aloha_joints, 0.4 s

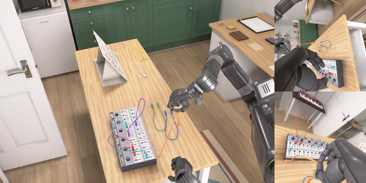R joints 148 20 -98 93 94 -93 79, 494 -51 347, 7 -5 -100, 98 -19 8, 0, tips 18 40 107, 19 52 109, 6 45 63, -10 43 56, -22 42 51. L joints 111 62 -72 92 133 -79 -97, 510 231 269, 56 -33 -76, 51 86 0, 24, tips 15 -27 124, 24 -66 125, 6 -66 125, -10 -41 66, -22 -39 60. Torso joints 175. Base. Camera 535 861 1213, 11 -77 -63, -99 -9 -6
[1.939, 1.083, -1.256, 1.601, 2.329, -1.378, -1.688, 0.25, 0.015, -0.027, 0.124, 0.024, -0.066, 0.125, 0.006, -0.066, 0.125, -0.010, -0.041, 0.066, -0.022, -0.039, 0.060, 2.588, 0.356, -1.705, 1.626, 1.642, -1.622, 1.382, 0.00, 0.018, 0.040, 0.107, 0.019, 0.052, 0.109, 0.006, 0.045, 0.063, -0.010, 0.043, 0.056, -0.022, 0.042, 0.051, 0.175, 0.000, 0.000, 0.000]

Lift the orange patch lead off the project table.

[1.937, 1.082, -1.255, 1.596, 2.329, -1.379, -1.691, 0.25, 0.015, -0.028, 0.124, 0.023, -0.067, 0.126, 0.006, -0.067, 0.126, -0.010, -0.041, 0.066, -0.021, -0.039, 0.060, 2.493, 0.463, -1.626, 1.599, 1.648, -1.488, 1.025, 0.00, 0.021, 0.062, 0.091, 0.024, 0.033, 0.092, 0.006, 0.044, 0.063, -0.011, 0.043, 0.056, -0.022, 0.042, 0.051, 0.175, 0.000, 0.000, 0.000]
